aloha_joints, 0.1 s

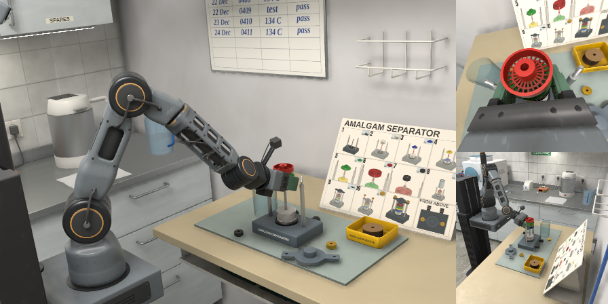R joints 31 20 120 125 36 35, 562 -193 170, 91 2 -41, 2 -100 0, 59. Torso joints 536. Base. Camera -456 -1121 690, 63 72 -29, 73 -68 -9
[0.536, 0.349, 2.097, 2.178, 0.626, 0.611, 0.63, 0.536, 0.000, 0.000, 0.000]

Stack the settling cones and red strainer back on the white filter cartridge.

[0.536, 0.386, 2.100, 2.223, 0.649, 0.557, 0.52, 0.536, 0.000, 0.000, 0.000]
